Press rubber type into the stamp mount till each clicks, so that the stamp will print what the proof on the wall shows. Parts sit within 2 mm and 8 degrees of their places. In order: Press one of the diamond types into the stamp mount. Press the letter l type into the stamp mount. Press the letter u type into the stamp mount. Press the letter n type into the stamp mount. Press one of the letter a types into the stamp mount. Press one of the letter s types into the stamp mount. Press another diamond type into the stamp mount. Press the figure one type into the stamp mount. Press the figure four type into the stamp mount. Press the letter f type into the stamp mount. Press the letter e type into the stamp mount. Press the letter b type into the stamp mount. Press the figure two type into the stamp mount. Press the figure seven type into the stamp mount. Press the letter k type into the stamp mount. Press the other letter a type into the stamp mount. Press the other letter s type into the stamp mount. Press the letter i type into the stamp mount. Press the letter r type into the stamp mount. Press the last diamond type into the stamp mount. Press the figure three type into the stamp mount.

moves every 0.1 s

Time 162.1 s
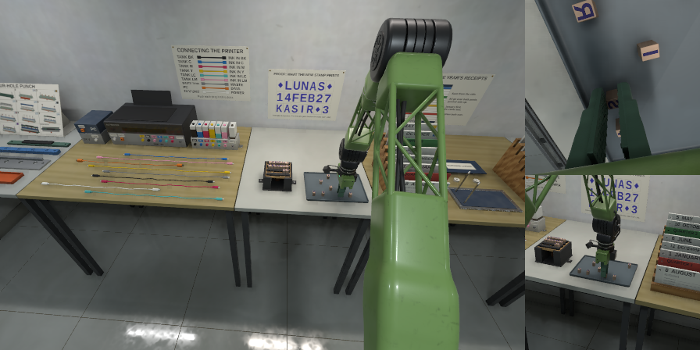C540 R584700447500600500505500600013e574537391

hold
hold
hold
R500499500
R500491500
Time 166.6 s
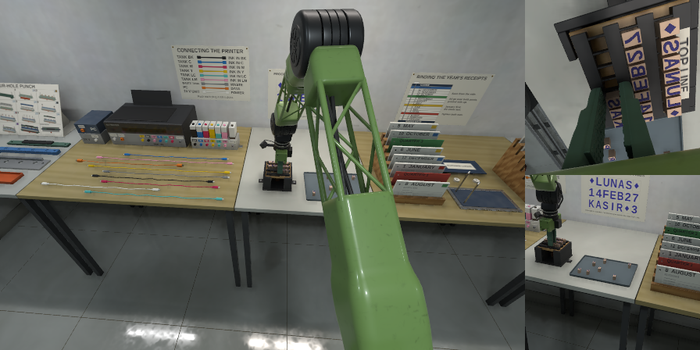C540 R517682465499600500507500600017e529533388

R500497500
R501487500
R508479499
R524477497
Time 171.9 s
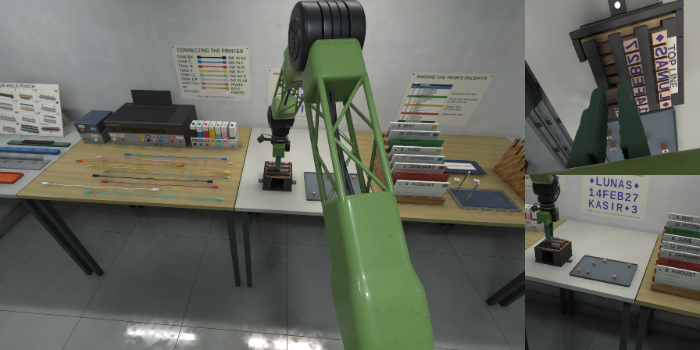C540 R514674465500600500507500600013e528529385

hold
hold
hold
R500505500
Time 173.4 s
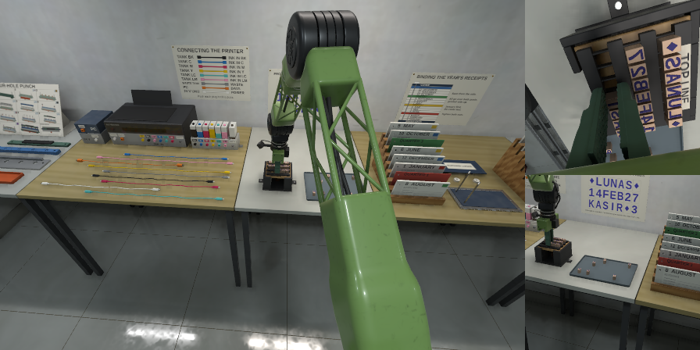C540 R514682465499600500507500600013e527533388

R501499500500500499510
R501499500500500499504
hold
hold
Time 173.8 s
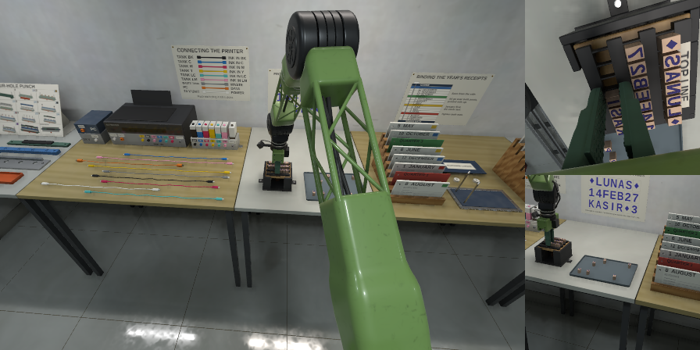C540 R514682465500600500507500600017e527533388

R499496500
R499487500
R508478497
R523475492
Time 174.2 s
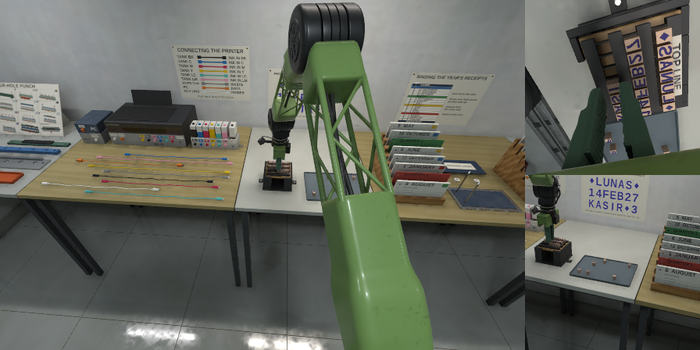C540 R517676464500600500507500600017e528530386

R538482487
R546496484500499500500
R550509483
R551515483
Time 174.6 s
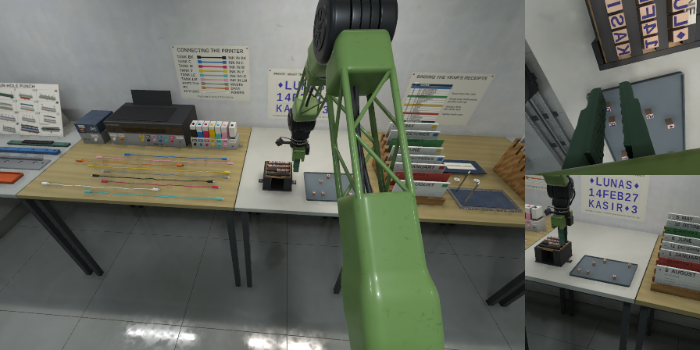C540 R536675457500600500506500600017e540524382

R550518482
R548522483500499500500
R545526484
R542529486
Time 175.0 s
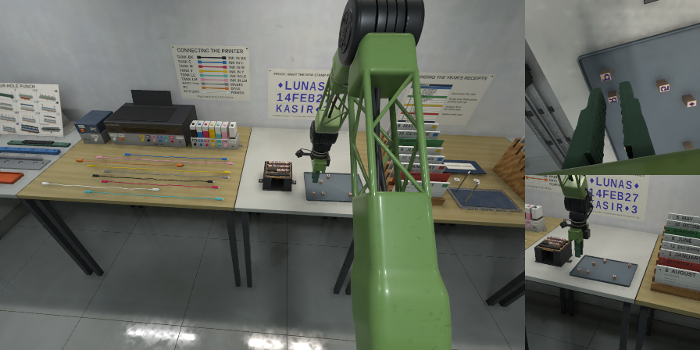C540 R556685451500600500505500600017e553526384

R533527489
R520522493
R509514496
R503506499
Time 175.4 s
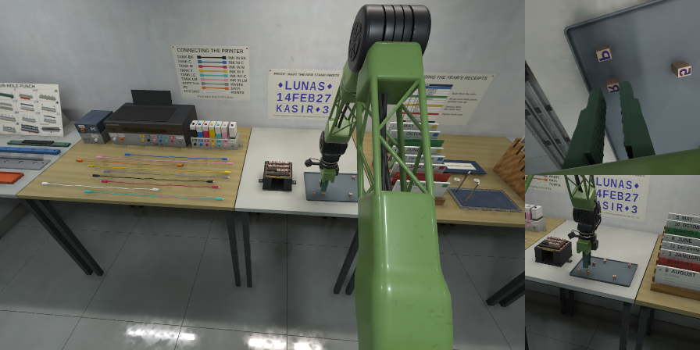C540 R564693448500600500505500600017e560531388

hold
hold
hold
R499509500500500500508
R499517500
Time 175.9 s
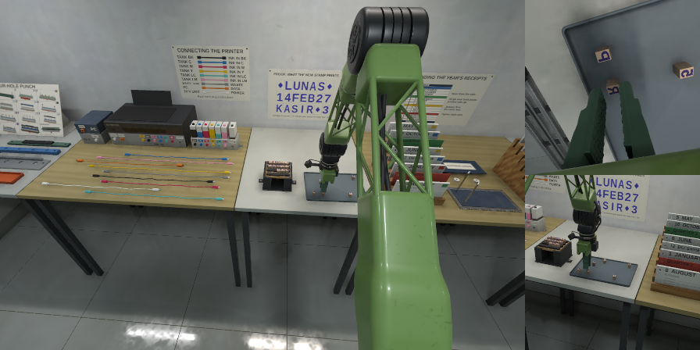C540 R564695448500600500505500600017e560532389

R500520500
R500514500
R500507500
R500503500
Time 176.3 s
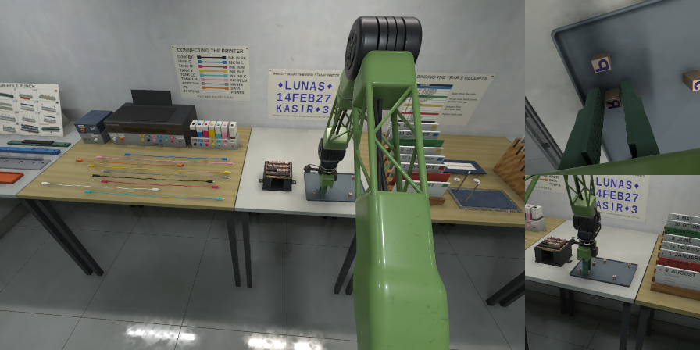C540 R564700448500600500505500600025e560536392

hold
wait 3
R500500500500500500475
hold
hold
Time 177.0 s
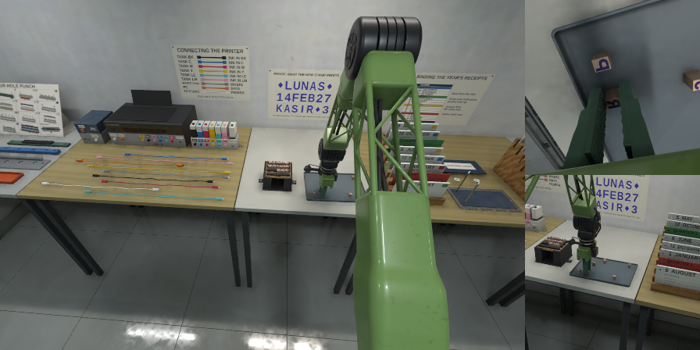C540 R564700448500600500505500600013e560536392

hold
hold
hold
R500496500
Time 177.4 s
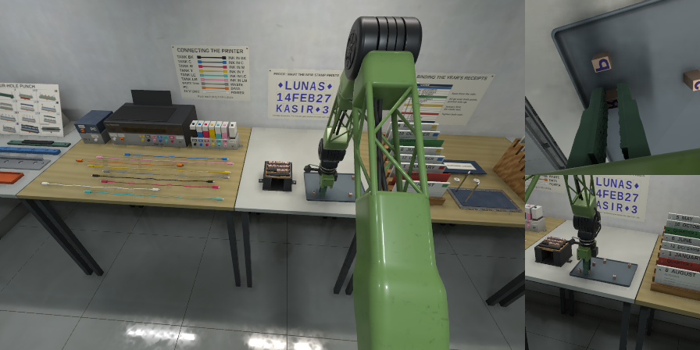C540 R564700448500600500505500600013e560536392

R500488500
R498475501
R494462503
R485456505
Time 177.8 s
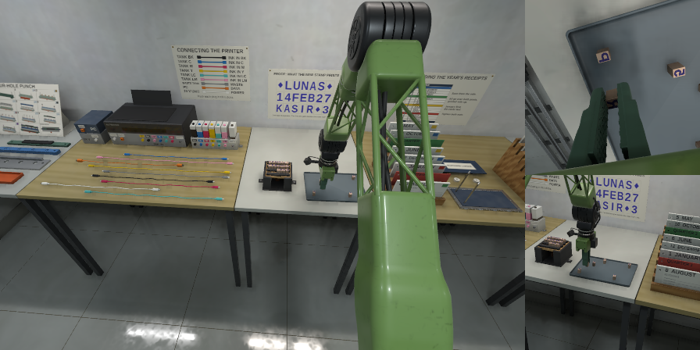C540 R563691449500600500505500600013e559529387

R474459508
R464467511
R458474514
R454482515500501500500
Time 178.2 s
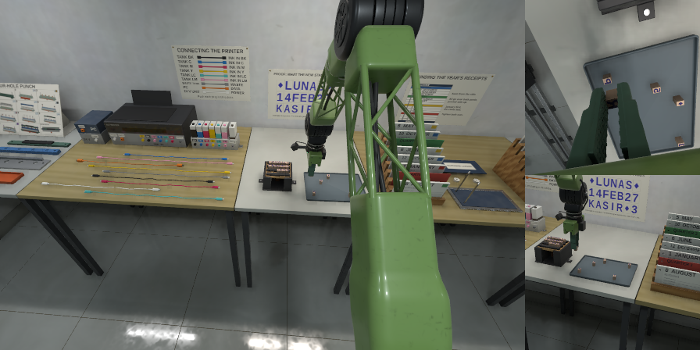C540 R546675454500600500505500600013e549522381

R452488517
R451493516
R450497517
R451501516
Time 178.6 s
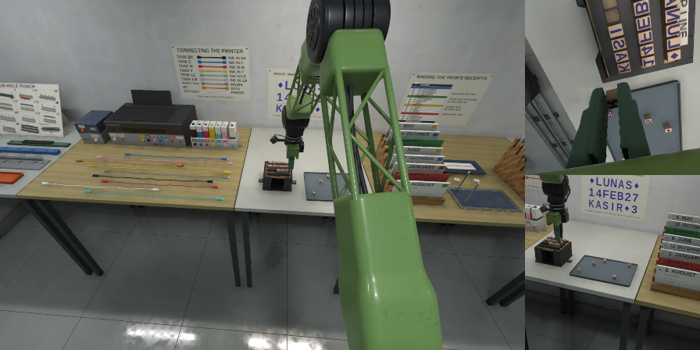C540 R525672461500600500506500600013e536524382

R453505515
R462508512
R475509509500501501500
R488508505
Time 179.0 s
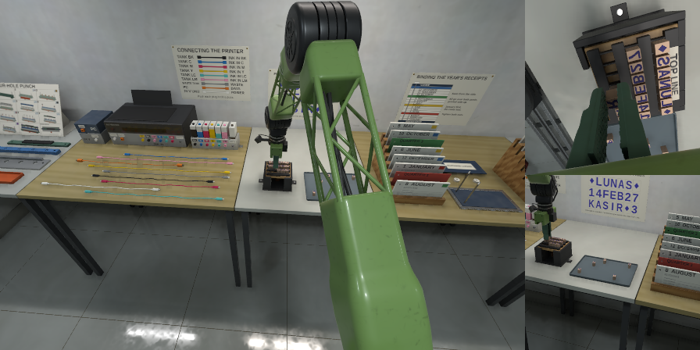C540 R512675465500600500506500600013e527529385

R495503502
hold
hold
hold
R500505500
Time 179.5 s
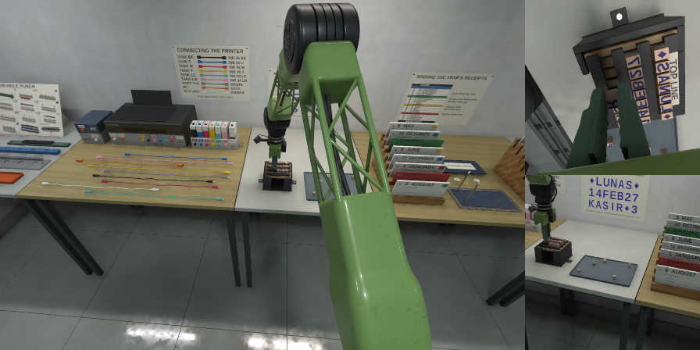C540 R511676465500600500507500600013e526530385

R499510499
R499513500
R500512500
R500511500
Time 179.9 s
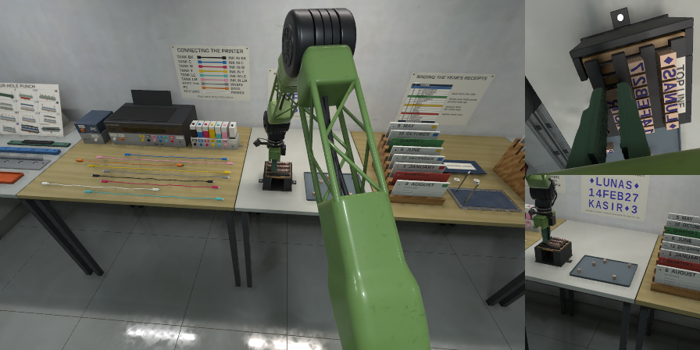C540 R510680465500600500507500600013e525533388

R500510500
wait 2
R500501500
R500500500
R500499500
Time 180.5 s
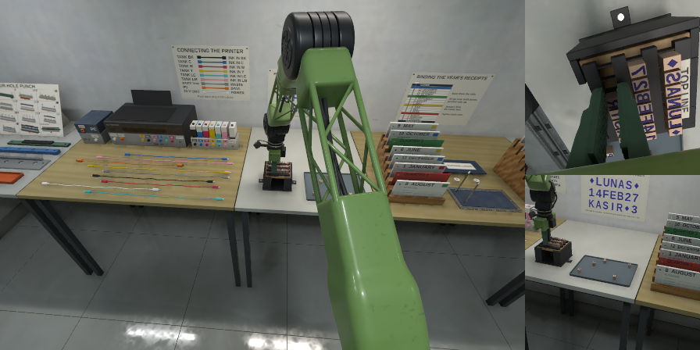C540 R510682465500600500507500600013e525534388

hold
hold
R500499500500500500510
R500499500500500500504
hold
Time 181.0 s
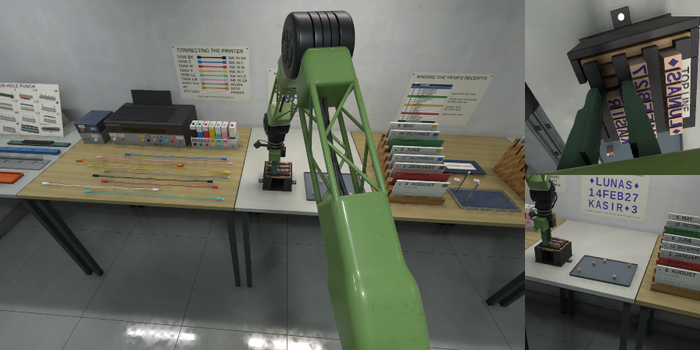C540 R510682465500600500507500600019e525533388

hold
hold
hold
R500495500
R500487500
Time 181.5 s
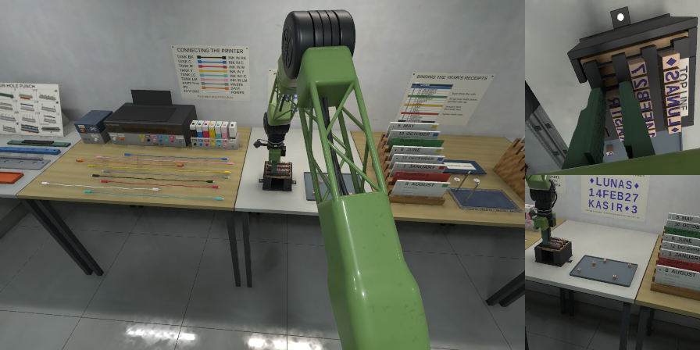C540 R510680465500600500507500600017e525533388

R508478501
R523473504
R538479507
R548493509
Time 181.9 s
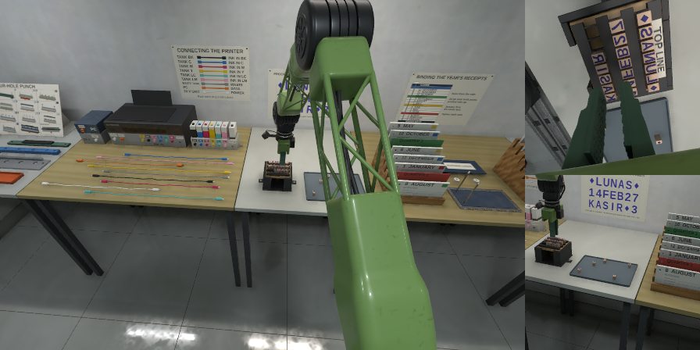C540 R522671467500600500507500600017e531528385

R553507510500499500500
R554513510
R553515509
R552518510500500499500
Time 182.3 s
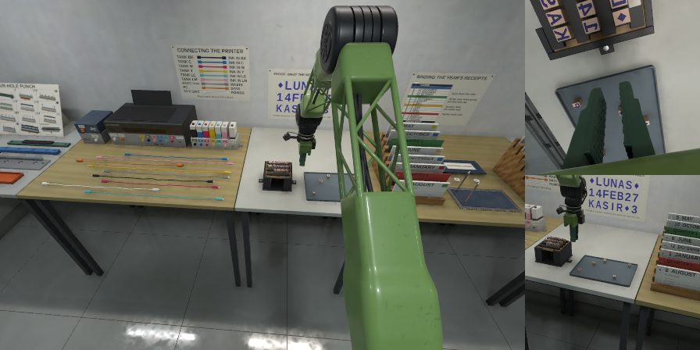C540 R542676471499600500506500600017e545531389

R552521510
R551522509
R549523508
R547525509500499500500
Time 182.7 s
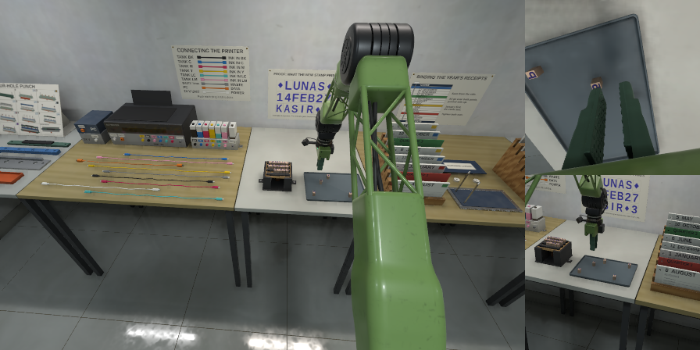C540 R563685475500600500506500600017e558539395

R539523507
R526519504
R512511502
R504505501
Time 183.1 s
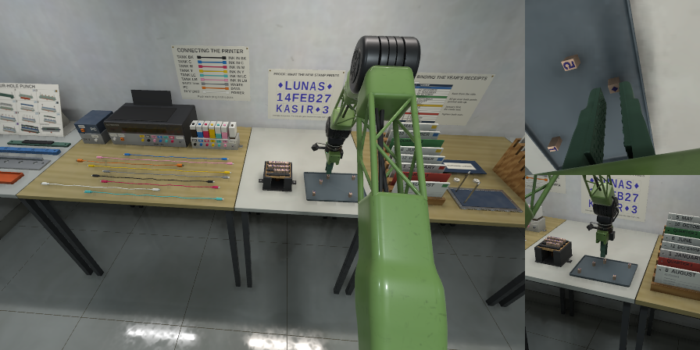C540 R575693477500600500505501600017e566546398

hold
hold
hold
R500509500500500500508
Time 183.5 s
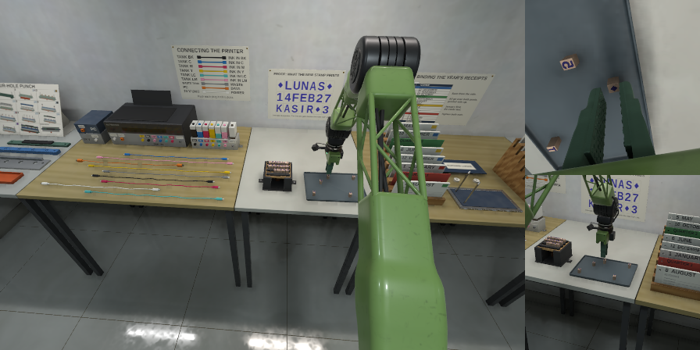C540 R575693478500600500505500600017e567546398

R500517501
R500520501
R499514500
R500508499
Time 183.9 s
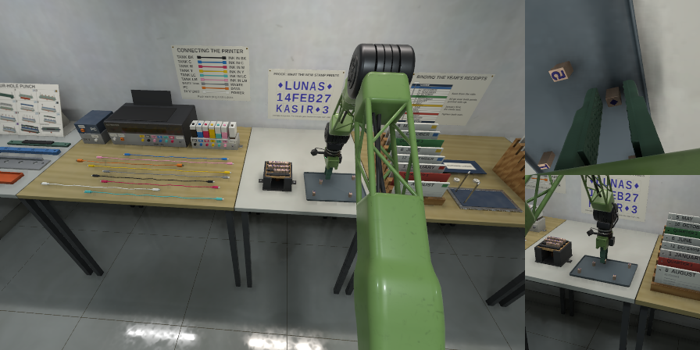C540 R575700478500600500505500600025e567550401

R500504500
hold
hold
R500500500500500500475
hold
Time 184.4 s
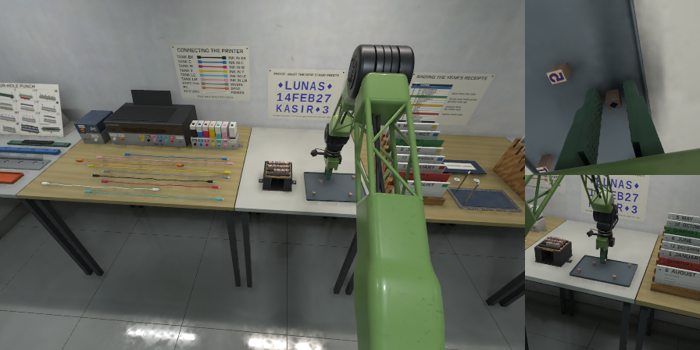C540 R575701478500600500505500600025e567551402

hold
hold
hold
hold
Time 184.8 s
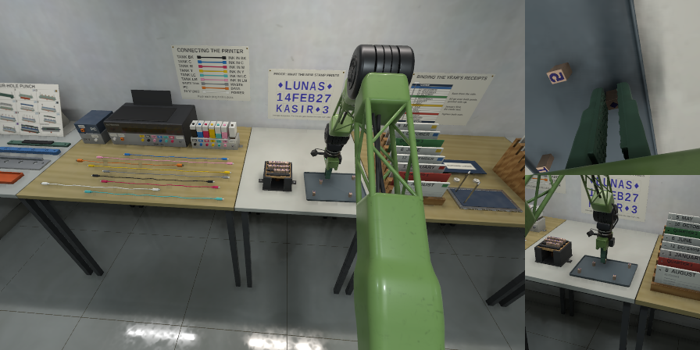C540 R575701478500600500505500600013e567551401

R500498500
R500492500
R499483500
R492470499
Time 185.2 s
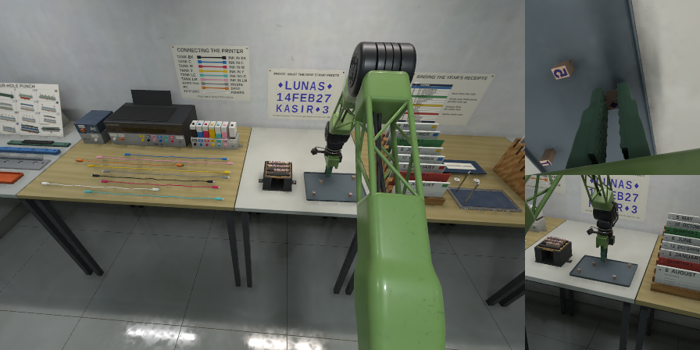C540 R575697478500600500505500600013e567549400

R484461497
R472461495
R462468494
R455475493
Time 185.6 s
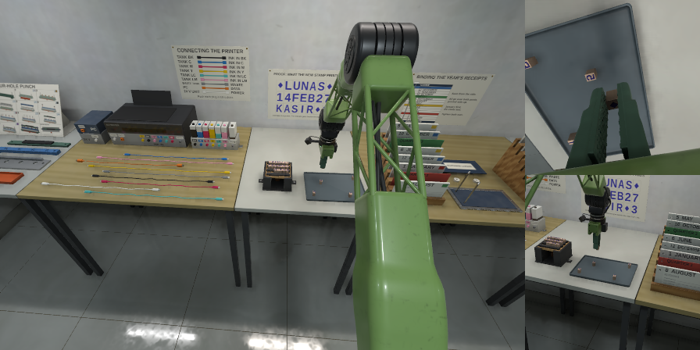C540 R564682476500600500505500600013e559538393

R452478491500501500500
R451483491
R450487492
R449490492
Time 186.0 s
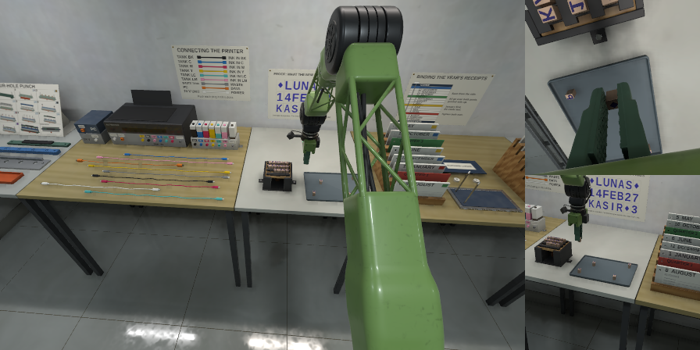C540 R544674472500600500506500600013e546531388

R449492491
R449494491
R449497491
R450503492
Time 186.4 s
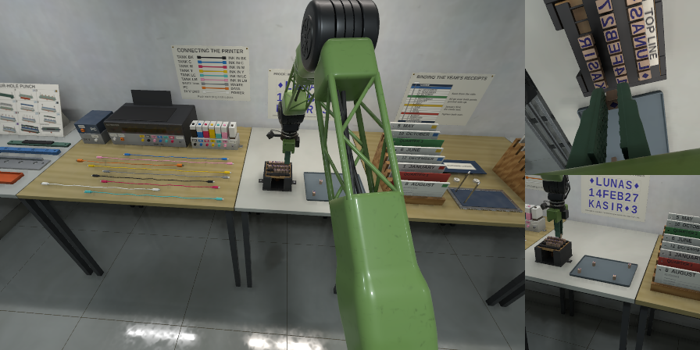C540 R522672468500600500506500600013e533528385

R454506492500501500500
R468510495
R483511497
R494508499
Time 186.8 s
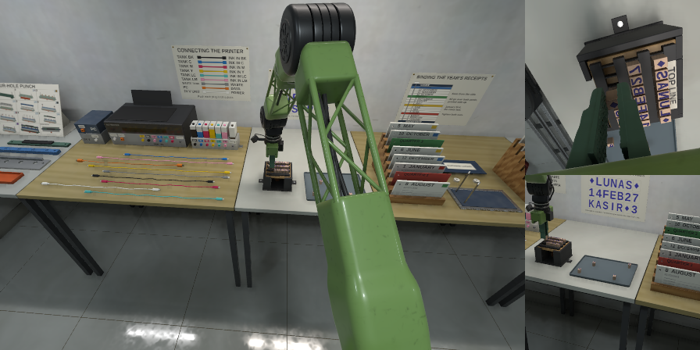C540 R508675465501600500507500600013e524530385

hold
hold
hold
R500505500
R500510500
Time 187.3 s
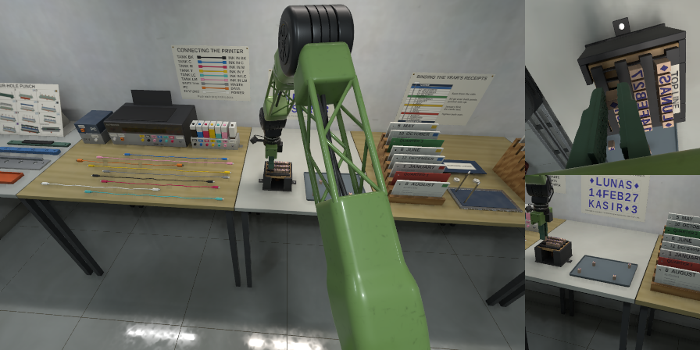C540 R507676465500600500507500600013e523531386

R500513501
R500512500
R500511500
R500509500
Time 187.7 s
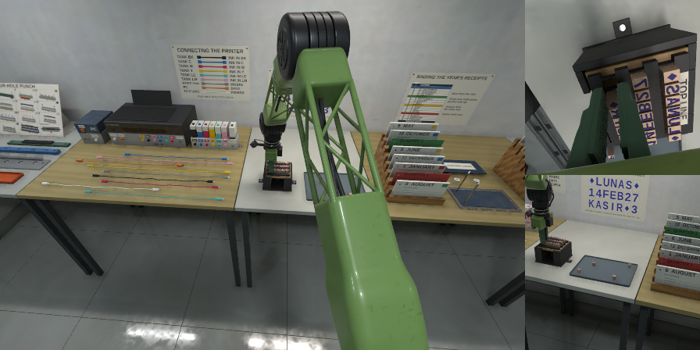C540 R507682465500600500507500600013e523534388

R500505500
hold
R500501500
R500500500
R500499500
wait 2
R500499500500500500510
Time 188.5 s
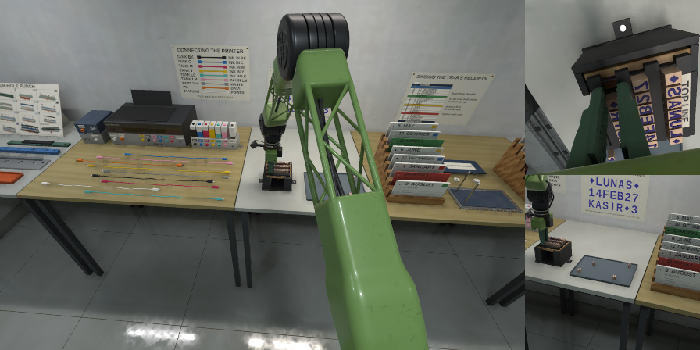C540 R507682465500600500507500600013e523534388

R500499500500500500504
hold
hold
R500496500
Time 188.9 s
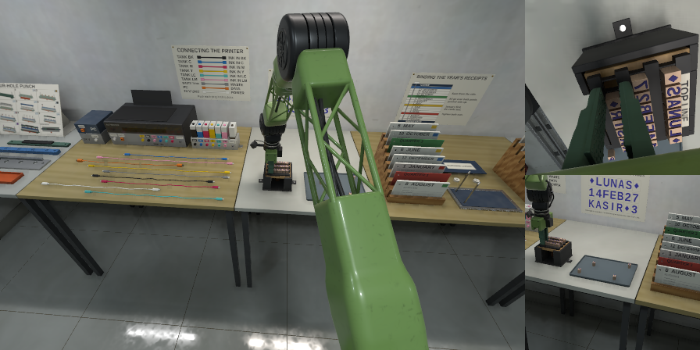C540 R507682465500600500507500600017e523534388

R500488500
R508479501
R522473502
R537477504
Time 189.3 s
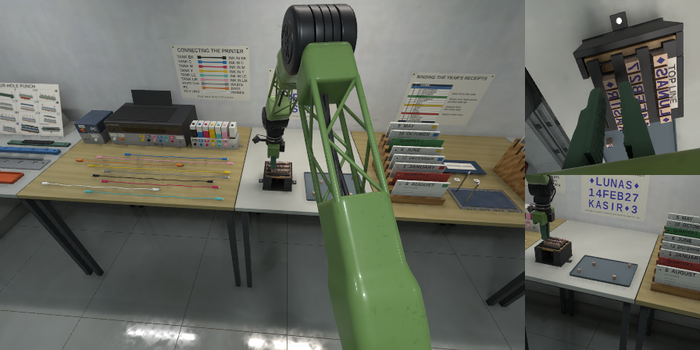C540 R509676466500600500507500600017e526529385

R547488504
R552499505
R553505506
R553507506500499500500
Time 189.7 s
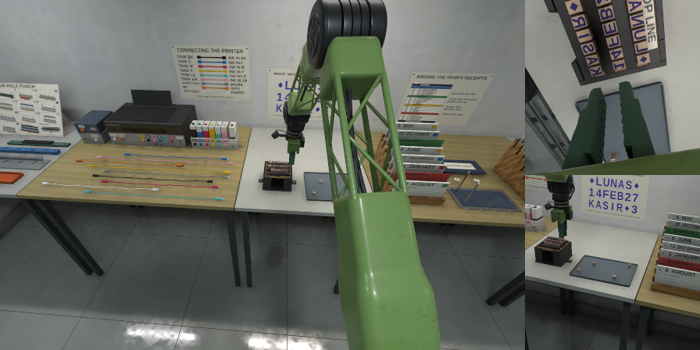C540 R532672468500600500507500600017e539528386

R553509505
R553509505
R552510505
R552512505
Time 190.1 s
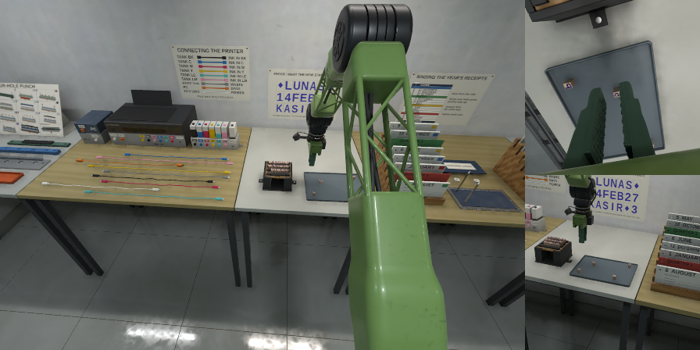C540 R555676471500600500506500600017e553531389

R552513505
R552514505
R552515505
R551516505
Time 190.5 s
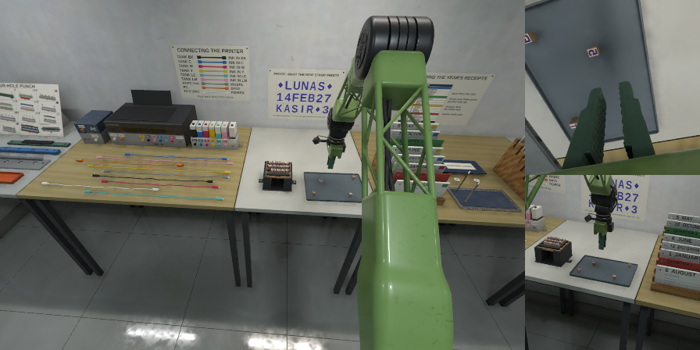C540 R577682473500600500506500600017e567537392

R551517505
R550517505500499500500
R548517505
R539517504
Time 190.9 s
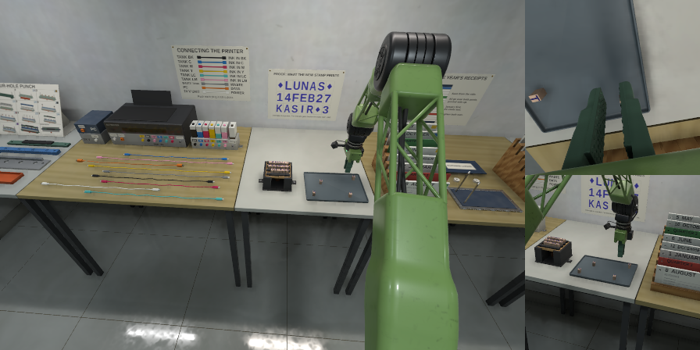C540 R596688475499600500505501600017e581544395

R526514503
R513509501
hold
R501500500
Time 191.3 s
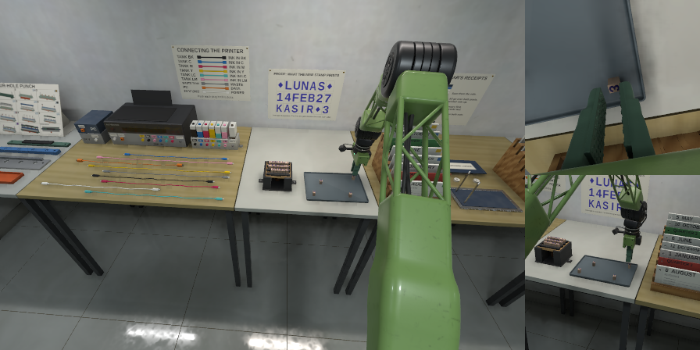C540 R605693476499600500505500600017e586548396

hold
hold
R500509501500500500508
R499517501
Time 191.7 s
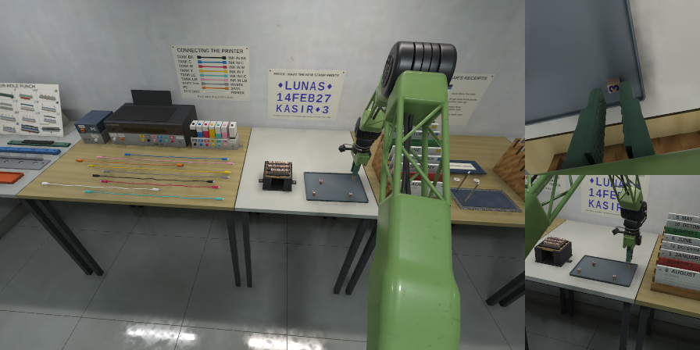C540 R605693476500600500505500600017e586549397

R499520501
R500514500
R501507500
R500503500
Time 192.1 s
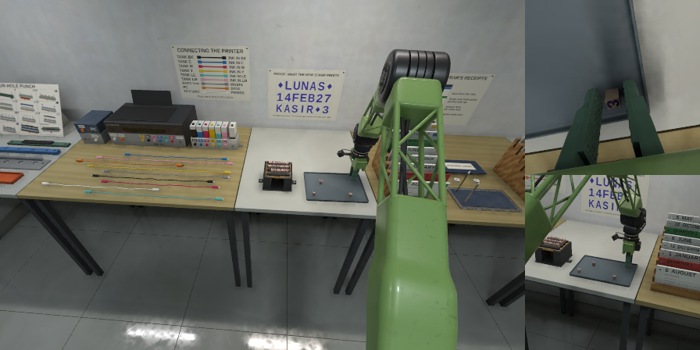C540 R605701476500600500505500600025e586553399

hold
hold
R500500500500499500475
hold
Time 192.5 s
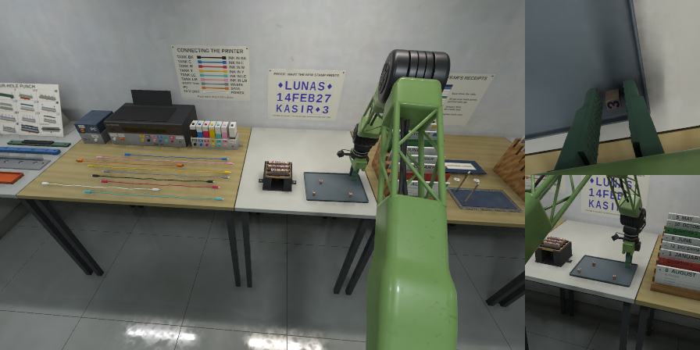C540 R605701476500600500505500600025e586553399

hold
hold
hold
hold
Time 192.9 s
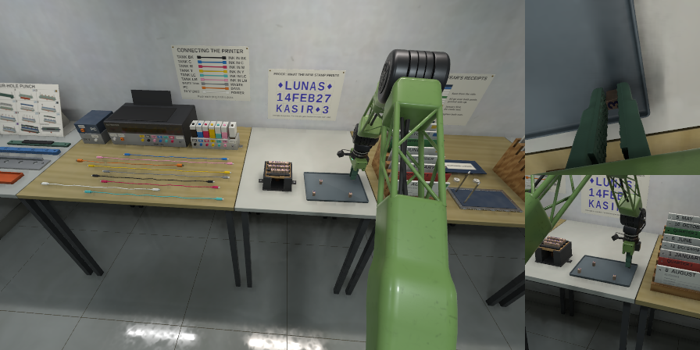C540 R605701476500600500504500600013e586553399

R500499500
R500491500
R498482500
R484473498
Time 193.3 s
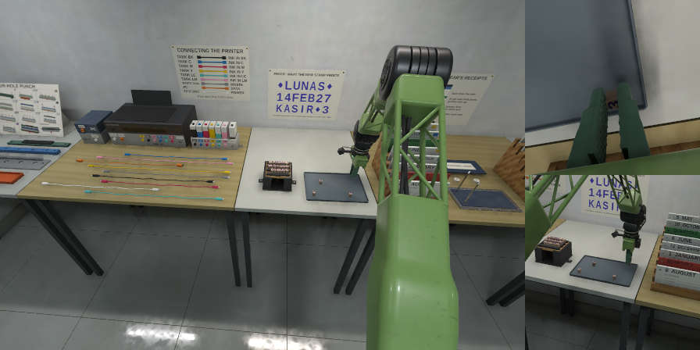C540 R604695476500600500504500600013e586551398

R469470497500501500500
R456472496
R451477495
R448481495
